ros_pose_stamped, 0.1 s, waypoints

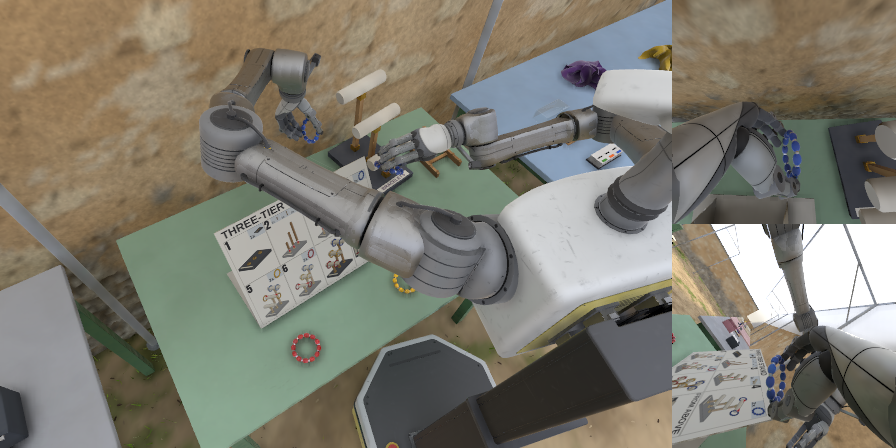R 457 141 300, 20 75 -63, -37 65 66, 63, tips 12 10 134, 25 94 135, 7 85 135, -11 84 132. L 691 291 231, -23 -48 -84, -62 -60 51, 63, tips 12 -11 134, 25 -96 135, 6 -84 135, -11 -85 131. Base. Camera -146 483 1038, 53 -18 -83, -27 -96 4
right_pose: {position: {x: 0.4573, y: 0.1411, z: 0.3001}, orientation: {x: -0.132, y: 0.893, z: 0.396, w: 0.170}}
right_gripper: {position: 0.0629}
right_thumb: {thumb_x: 0.0120, thumb_y: 0.0103, thumb_z: 0.1340}
right_index: {index_x: 0.0248, index_y: 0.0942, index_z: 0.1353}
right_middle: {middle_x: 0.0065, middle_y: 0.0845, middle_z: 0.1346}
right_ring: {ring_x: -0.0113, ring_y: 0.0842, ring_z: 0.1316}
left_pose: {position: {x: 0.6905, y: 0.2907, z: 0.2314}, orientation: {x: 0.893, y: -0.353, z: -0.019, w: 0.279}}
left_gripper: {position: 0.0632}
left_thumb: {thumb_x: 0.0121, thumb_y: -0.0107, thumb_z: 0.1335}
left_index: {index_x: 0.0247, index_y: -0.0959, index_z: 0.1351}
left_middle: {middle_x: 0.0061, middle_y: -0.0842, middle_z: 0.1346}
left_ring: {ring_x: -0.0111, ring_y: -0.0849, ring_z: 0.1313}
base: {forward: 0.0000, left: 0.0000, turn_left: 0.000}

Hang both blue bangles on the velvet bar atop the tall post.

right_pose: {position: {x: 0.4827, y: 0.1308, z: 0.3128}, orientation: {x: -0.099, y: 0.891, z: 0.414, w: 0.158}}
right_gripper: {position: 0.0478}
right_thumb: {thumb_x: 0.0130, thumb_y: 0.0202, thumb_z: 0.1340}
right_index: {index_x: 0.0240, index_y: 0.0855, index_z: 0.1353}
right_middle: {middle_x: 0.0065, middle_y: 0.0849, middle_z: 0.1346}
right_ring: {ring_x: -0.0113, ring_y: 0.0840, ring_z: 0.1315}
left_pose: {position: {x: 0.6993, y: 0.2780, z: 0.2449}, orientation: {x: 0.884, y: -0.350, z: 0.016, w: 0.310}}
left_gripper: {position: 0.0487}
left_thumb: {thumb_x: 0.0131, thumb_y: -0.0187, thumb_z: 0.1335}
left_index: {index_x: 0.0237, index_y: -0.0879, index_z: 0.1350}
left_middle: {middle_x: 0.0061, middle_y: -0.0846, middle_z: 0.1347}
left_ring: {ring_x: -0.0112, ring_y: -0.0856, ring_z: 0.1313}
base: {forward: 0.0002, left: -0.0001, turn_left: -0.001}
